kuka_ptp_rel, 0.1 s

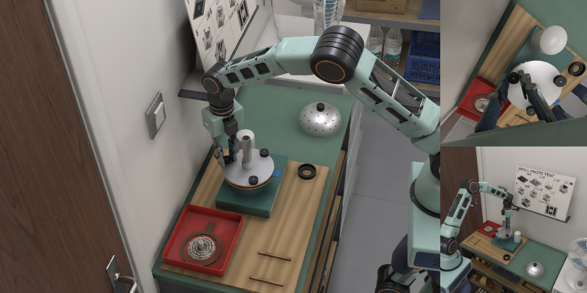R joints -2 43 -21 85 17 55 24, 587 -115 1000, 1 -1 -100, -73 -68 0, 25. Torso joints 436. Base. Camera 257 1007 2188, 21 -68 -70, -97 -22 -8

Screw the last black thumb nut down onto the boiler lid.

PTP_REL {A1 -1.68, A2 0.59, A3 -2.73, A4 0.00, A5 2.39, A6 0.54, A7 11.17}
GRIP(0.0)
